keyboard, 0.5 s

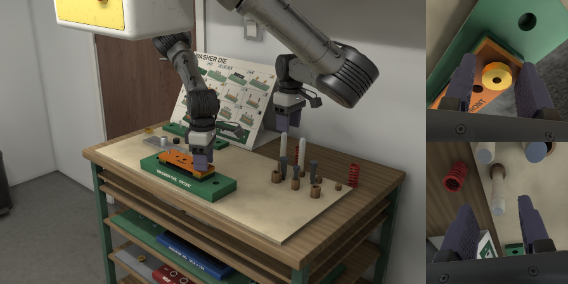R 216 472 1229, 0 100 0, -69 0 -72, 44. L -33 543 1126, 0 100 0, -26 0 -97, 44. Base. Camera 635, 0 39 92, 100 1 0

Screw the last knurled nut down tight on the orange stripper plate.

L> a31 r31 w60 q21 z12
